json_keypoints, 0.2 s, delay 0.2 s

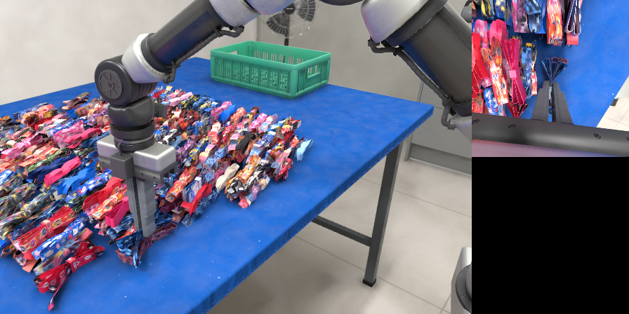R 593 37 43, 0 0 -100, -100 3 0, 6. Camera 184 498 482, 39 -80 -45, -90 -44 0
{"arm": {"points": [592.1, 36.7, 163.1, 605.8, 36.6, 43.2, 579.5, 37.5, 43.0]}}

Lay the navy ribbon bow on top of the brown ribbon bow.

{"arm": {"points": [592.1, 36.7, 163.3, 621.6, 36.1, 43.4, 563.5, 38.0, 43.2]}}
